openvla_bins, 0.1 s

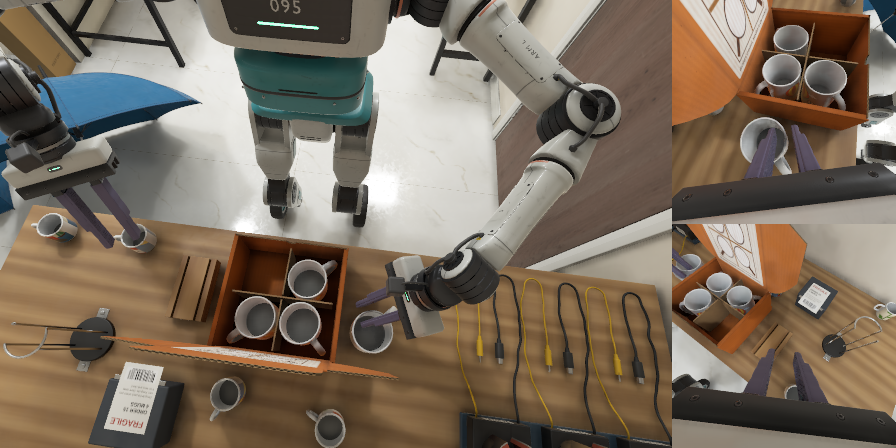R -383 20 584, 16 74 65, -94 32 -14, 35. L 61 180 664, -50 41 77, -23 -91 34, 28. Base. Camera 1559, 2 -35 -94

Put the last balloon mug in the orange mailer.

128 128 128 128 128 128 69 128 130 132 128 127 128 0 128 128 128
